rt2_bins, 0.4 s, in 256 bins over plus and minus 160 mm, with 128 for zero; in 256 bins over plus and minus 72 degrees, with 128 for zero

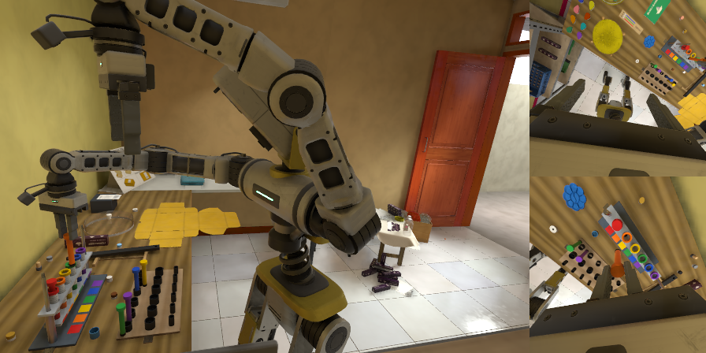R 534 -340 280, -1 0 -100, 69 -72 -1, 23. L 440 77 611, 0 0 -100, 0 -100 0, 110. Base. Camera 517 573 693, -55 -79 -27, -83 56 7

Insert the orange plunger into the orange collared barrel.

0 150 122 110 128 128 128 225 128 128 128 128 128 128 0 128 128 128
